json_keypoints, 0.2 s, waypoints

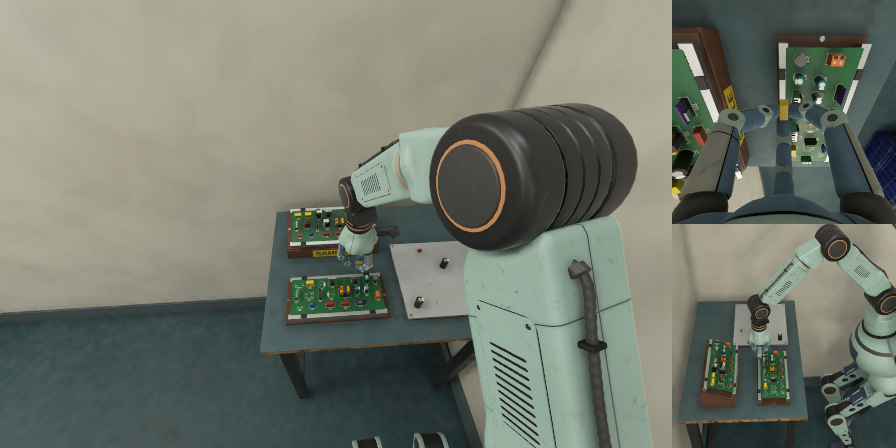R 473 117 82, 0 -3 -100, -87 50 -1, 7, tips 0 -12 146, 10 6 146, -9 5 145. Base. Camera 55 204 685, 68 -5 -73, -7 -100 0
{"arm": {"points": [472.4, 120.3, 202.4, 484.5, 110.5, 82.7, 461.0, 124.0, 82.3], "thumb": [0.0, -12.5, 145.9], "index": [10.3, 6.2, 145.5], "middle": [-8.9, 4.8, 145.5]}, "base": [0.0, 0.0, 0.000]}

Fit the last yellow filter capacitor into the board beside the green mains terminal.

{"arm": {"points": [464.7, 178.8, 202.4, 473.6, 171.0, 82.6, 456.2, 180.9, 82.3], "thumb": [0.0, -4.5, 141.9], "index": [3.0, -0.5, 140.6], "middle": [-1.9, 0.8, 141.5]}, "base": [-0.1, 0.1, 0.000]}
